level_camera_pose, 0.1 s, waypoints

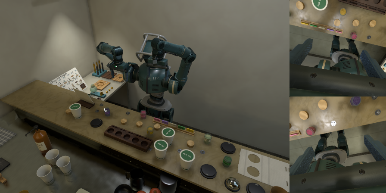R -201 719 1250, 0 100 -1, -89 0 45, 110. L 66 600 1052, 0 100 0, -90 0 45, 106. Base. Camera 1063, -1 58 81, 100 2 0
R450680562500600499411500545110 L516650513500600500410500545106 B500500500

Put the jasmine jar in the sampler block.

R456687560498600494406500535070 L522658509500600500407500537066
